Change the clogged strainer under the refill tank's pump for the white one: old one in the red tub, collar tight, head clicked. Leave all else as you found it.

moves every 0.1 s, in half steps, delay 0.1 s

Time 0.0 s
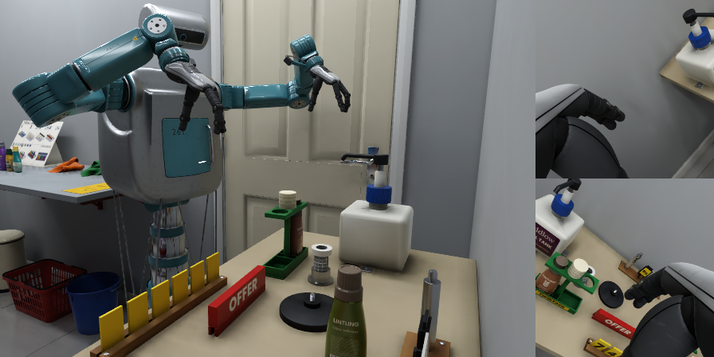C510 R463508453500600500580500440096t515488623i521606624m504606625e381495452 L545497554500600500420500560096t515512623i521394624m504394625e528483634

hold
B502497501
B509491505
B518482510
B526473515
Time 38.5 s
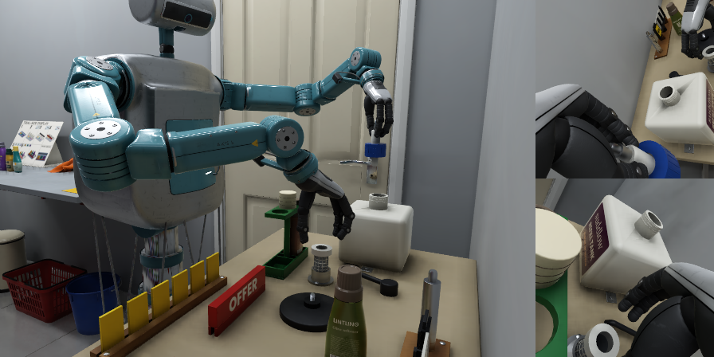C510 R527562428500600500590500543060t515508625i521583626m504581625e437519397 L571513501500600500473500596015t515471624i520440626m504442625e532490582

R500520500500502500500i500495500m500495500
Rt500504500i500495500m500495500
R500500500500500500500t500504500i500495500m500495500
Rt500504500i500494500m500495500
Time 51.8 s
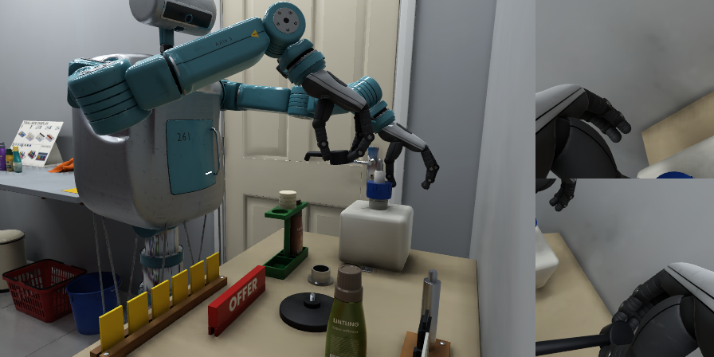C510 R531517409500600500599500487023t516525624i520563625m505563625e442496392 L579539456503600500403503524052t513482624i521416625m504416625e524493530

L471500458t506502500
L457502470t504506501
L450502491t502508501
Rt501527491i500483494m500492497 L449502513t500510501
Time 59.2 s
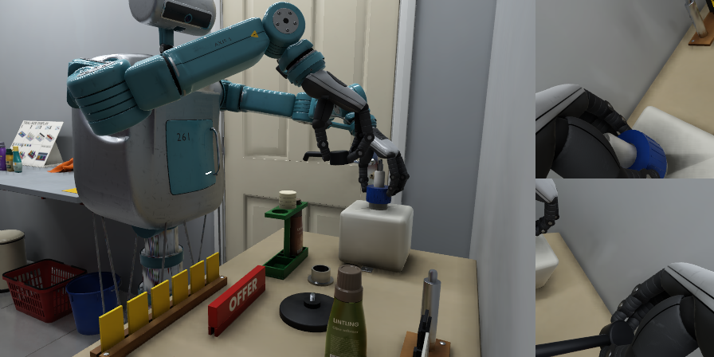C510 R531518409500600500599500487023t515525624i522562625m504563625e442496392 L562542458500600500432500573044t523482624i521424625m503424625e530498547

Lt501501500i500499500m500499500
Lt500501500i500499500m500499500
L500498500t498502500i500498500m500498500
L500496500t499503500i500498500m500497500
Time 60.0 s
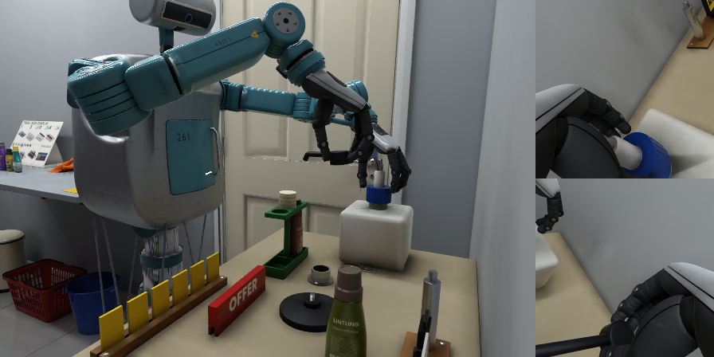C510 R531518409500600500599500487023t515525624i522562625m504563625e442496392 L562538458500600500435500576064t519493625i520413626m503414625e531495548

L500454500500528500500e503480503
L500450500500532500500e501478501
R509500511500502500500 L500450500500534500500e500480500
R522498532500504500500 L500448500500536500500e498478496
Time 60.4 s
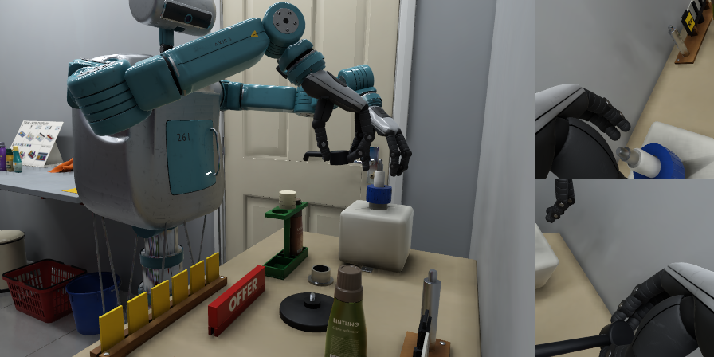C510 R531517409500600500599500487023t515525624i522562625m504563625e443496393 L562528458500600500452500588066t516494625i521412626m504412625e532490548

R537498554500508500500 L503454517500530500500
R548498571500510500500 L511460546500522500500
R554498582500512500500 L517470575500514500500
R556496586499512499500 L521480591501508501500
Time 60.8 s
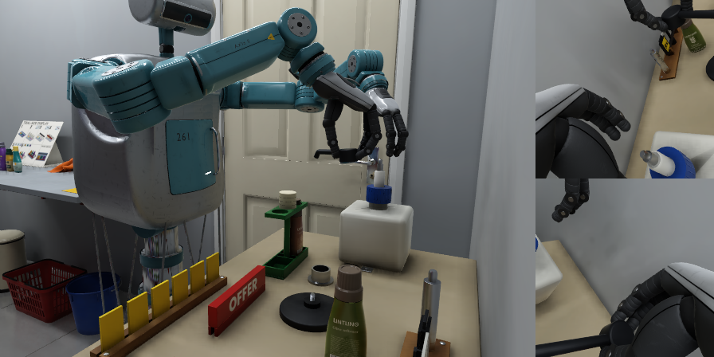C510 R539517421499600500598501481023t515525624i522562625m504563625e454494401 L564518464501600500470500595066t516494625i521412626m504412625e533488555

R556496586499512499500 L521484597
R557496585501512499500 L519486599
R559498586501512499500e560478576 L519488596e499498582
R557496588499512499500 L521488591499502501500e495496572
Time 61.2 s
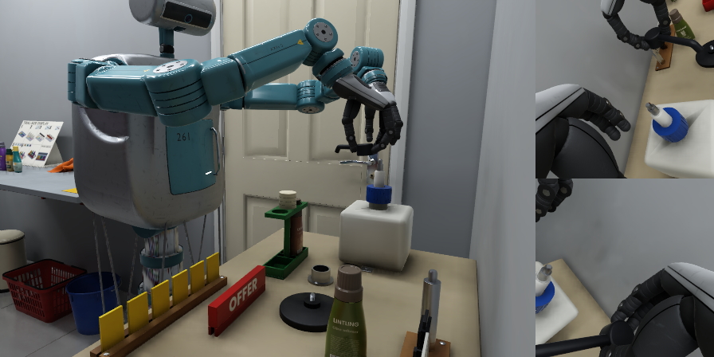C510 R551517439500600501596501472023t515525624i522562625m504563625e468491416 L568515485500600500472500596066t516494625i521412626m504412625e533488572

R553496581499510499500 L517488577
R547498572500510500500 L513492562
R534506552e524480559 L508496538
R519518529500504497500e512482525 L505498515
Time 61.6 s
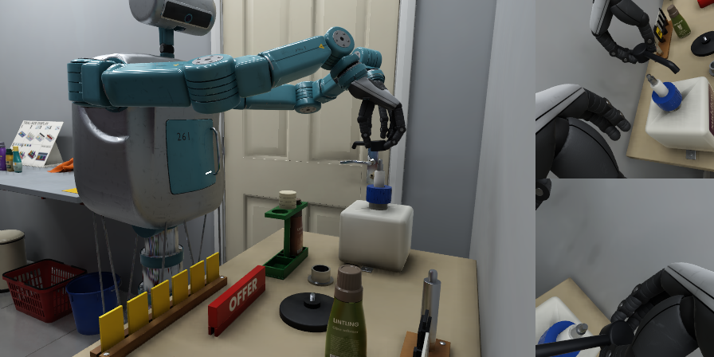C510 R561516456499600500594501465023t515525624i522562625m504563625e476486433 L571513500500600499473501596066t516494625i521412626m504412625e532488582

R507522510e504492504
hold
hold
R500500500
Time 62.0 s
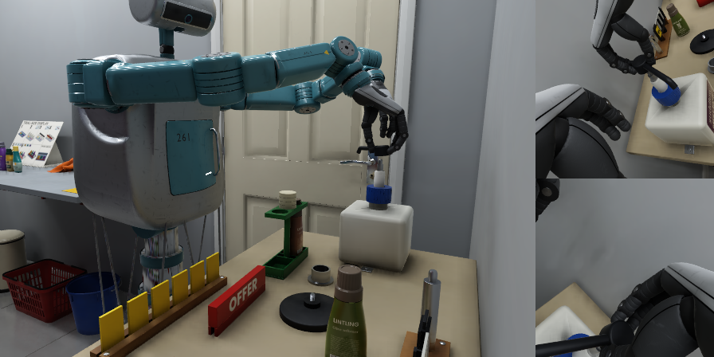C510 R563519458500600500593500464023t515525624i522562625m504563625e476485433 L571513501500600499473501596066t516494625i521412626m504412625e532488582

hold
R500502500t504529490i498481493 L500500500
R499506501m501491497
R497510503t504530489e500496497
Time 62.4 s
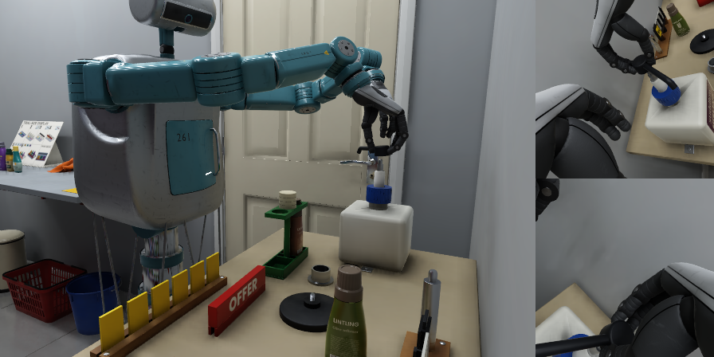C510 R563520459501600500593499464023t516525624i521563625m504563625e476486433 L571513501500600500473500596066t516494625i521412626m504412625e532488582

R499510501e500492497
R500510500e503494500
R500510500
R500512500
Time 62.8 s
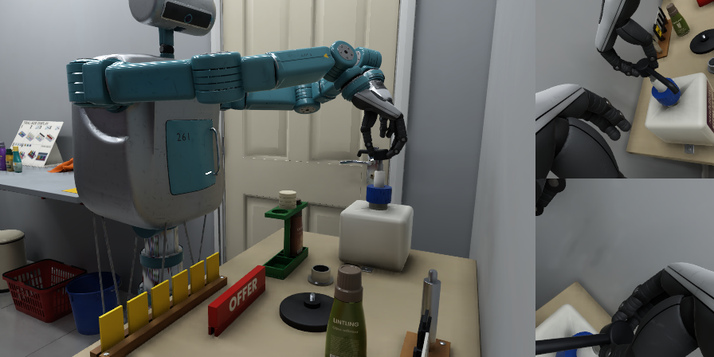C510 R563522459501600500593499464023t516525624i521563626m505564625e476485432 L571513501500600499473500596066t516494625i521412626m504412625e532488582

R500516500
R501518501501498501500
R501522501501494501500
R500524500500486500500
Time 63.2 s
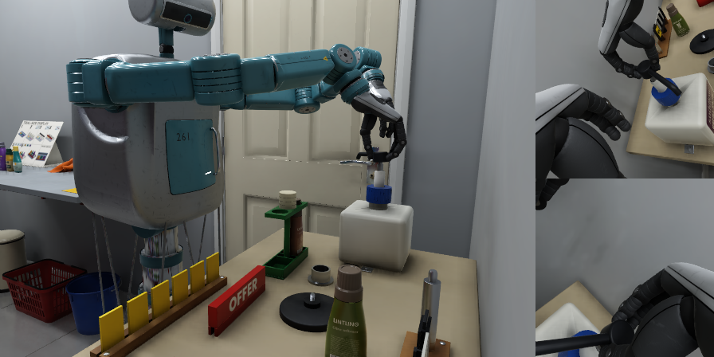C510 R563523459501600500594499465023t516525624i521563626m505563625e476486432 L571512501500600499473500596066t516494625i521412626m504412625e532488582

R500528500499476501500
R500530500500462503500
R500524500500448503500
R499522501500440503500t501528490m500491496
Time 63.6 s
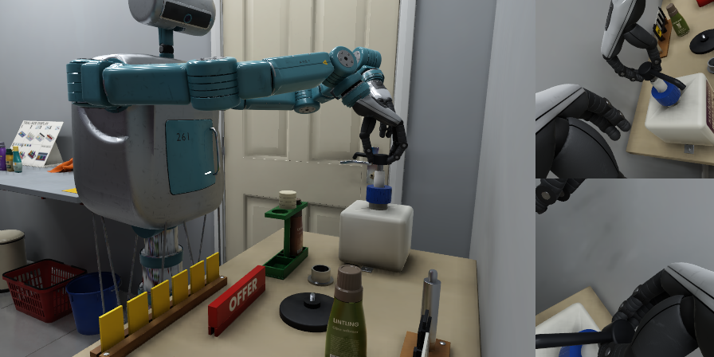C510 R563525459501600500600499491022t519526624i520563626m505563625e474488428 L571512501500600499473500596066t516494625i521412626m504412625e532488582

R499524501500436503500
R499524501501438501500
R497522500500442503500
R497516500500456503500
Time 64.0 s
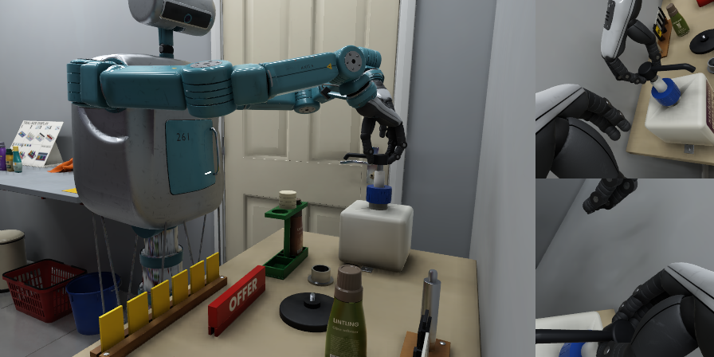C510 R563525459501600501594499533021t519526624i520563625m504562624e474491426 L571512501500600499473500596066t516494625i521412626m504412625e532488582

R497508500499476501500
R499502499499492501500
R499496499
R499494499
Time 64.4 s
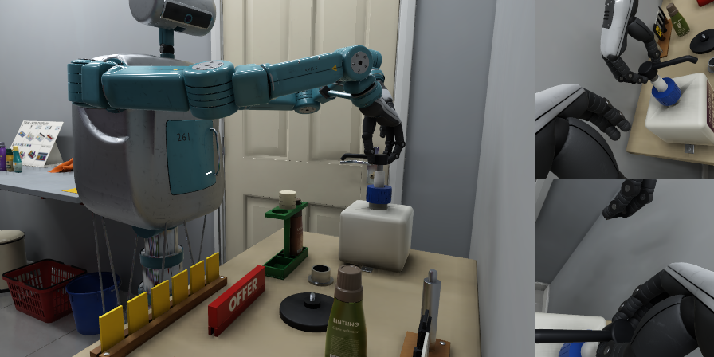C510 R563525459500600500590499543022t519526624i520563626m504563625e474490427 L571513501500600499473500596066t516494625i521412626m504412625e532488582

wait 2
Rt499514496i500490497m500495498
Rt500499500i500499500m500499500
Ri500501500m500501500
Rt500499500i500501500m500501500
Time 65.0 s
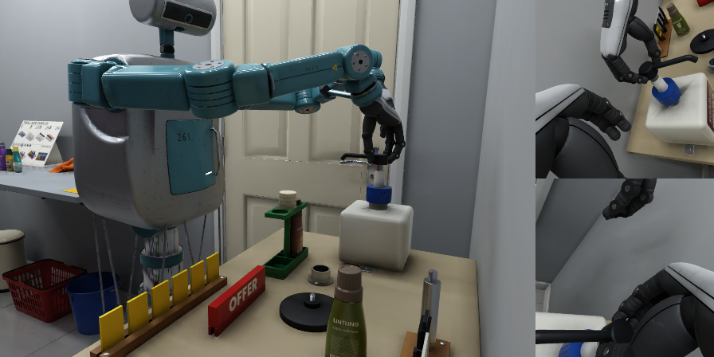C510 R563525459500600500590500543025t520524624i521565626m504564625e474490427 L571513501500600499473500596066t516494625i521412626m504412625e532488582

R499494501t500499499i500501499m500502499
R500488500t500498499i499502499m500502499
R500472500t498492500i499510499m500509499
R497460497t497488500i500517499m500514500
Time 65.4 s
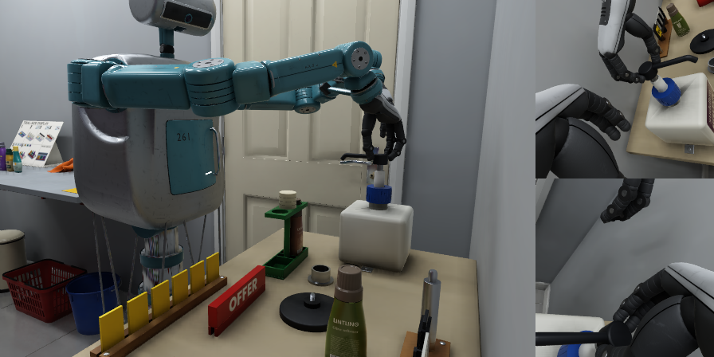C510 R562522459500600500590500543033t519521624i520569625m504569625e474489428 L571513501500600499473500596066t516494625i521412626m504412625e532488582

R484452488t497485501i501517500m500517501e491470480
R465452473t498486500i501514500m500515500
R444458455t498492500m500510500
R431468445
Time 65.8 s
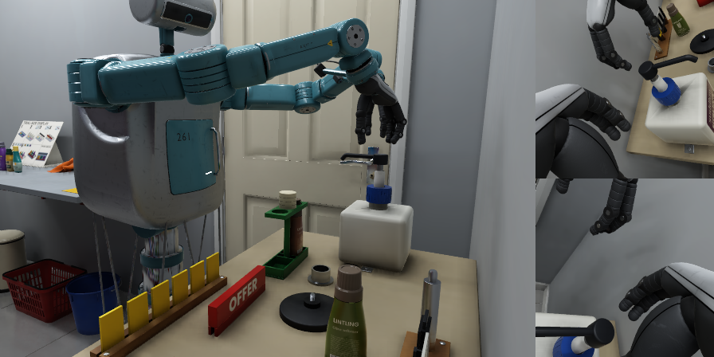C510 R556512454501600500590499543068t516505624i521588625m504588625e470484419 L571513501500600499473500596066t516494625i521412626m504412625e532488582

R428474442
R432476446
R442480456
R457486467
